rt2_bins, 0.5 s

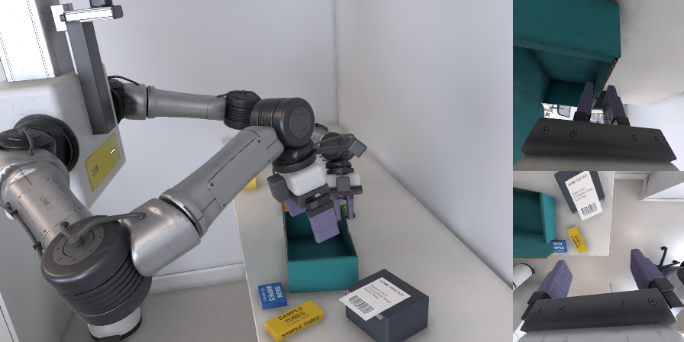R 539 -322 294, 21 3 -98, 33 -94 4, 94. L 645 33 100, -1 -47 -88, 100 -2 0, 20. Base. Camera 494 -984 657, -5 92 -38, 100 1 -10

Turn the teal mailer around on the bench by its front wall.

0 128 128 128 128 128 128 0 128 123 118 128 128 128 201 128 128 128
